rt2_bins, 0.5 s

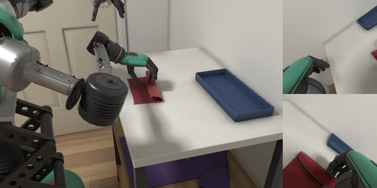R 514 -38 39, 28 -4 -96, 95 -12 28, 30, tips 15 24 124, 21 69 125, 4 69 125, -13 70 122, -28 72 109. L 450 211 218, 0 0 -100, -100 0 0, 96, tips 15 12 123, 21 -106 124, 4 -106 125, -12 -107 122, -28 -104 102. Base. Camera 229 -871 490, 27 82 -50, 94 -33 -3

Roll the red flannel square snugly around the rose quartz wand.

0 110 131 119 128 128 128 175 128 128 128 128 128 128 128 128 128 128 128 128 128 128 128 128 128 128 128 128 128 0 128 128 128 128 128 128 128 128 128 128 128 128 128 128 128 128 128 128
